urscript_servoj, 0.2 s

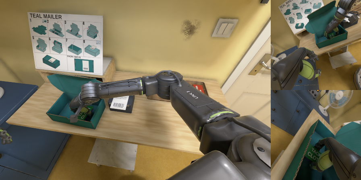R joints 72 16 -88 87 48 -56 30, 529 52 881, 9 -9 -99, 69 73 0, 47, tips 14 16 124, 23 78 125, 6 77 125, -10 43 56, -22 42 51. L joints 117 85 -121 120 93 -47 12, 413 301 996, -8 -16 -98, -91 42 0, 30, tips 14 -25 124, 24 -69 126, 6 -69 125, -10 -40 66, -22 -39 59. Torso joints 443. Base. Head -26 46. Camera 96 -33 1413, 63 -30 -72, -43 -90 0
servoj([1.2526, 0.2853, -1.5392, 1.5199, 0.8397, -0.9701, 0.5317]) # right
rq_move(131) # right
set_thumb([0.014, 0.016, 0.124]) # right
set_index([0.023, 0.078, 0.125]) # right
set_middle([0.006, 0.077, 0.125]) # right
set_ring([-0.010, 0.043, 0.056]) # right
set_little([-0.022, 0.042, 0.051]) # right
servoj([2.0457, 1.4866, -2.1196, 2.0907, 1.6255, -0.8239, 0.2008]) # left
rq_move(176) # left
set_thumb([0.014, -0.025, 0.124]) # left
set_index([0.024, -0.069, 0.126]) # left
set_middle([0.006, -0.069, 0.125]) # left
set_ring([-0.010, -0.040, 0.066]) # left
set_little([-0.022, -0.039, 0.059]) # left
set_torso([0.443])
set_base([0.000, 0.000, 0.0000])
set_head([-0.4493, 0.7976])

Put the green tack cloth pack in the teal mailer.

servoj([1.2535, 0.2873, -1.5385, 1.5219, 0.8406, -0.9709, 0.5313]) # right
rq_move(171) # right
set_thumb([0.014, 0.029, 0.122]) # right
set_index([0.023, 0.073, 0.125]) # right
set_middle([0.006, 0.068, 0.123]) # right
set_ring([-0.011, 0.043, 0.056]) # right
set_little([-0.021, 0.041, 0.052]) # right
set_thumb([0.015, -0.025, 0.124]) # left
set_ring([-0.010, -0.040, 0.065]) # left
set_little([-0.022, -0.039, 0.058]) # left
set_head([-0.4473, 0.7979])
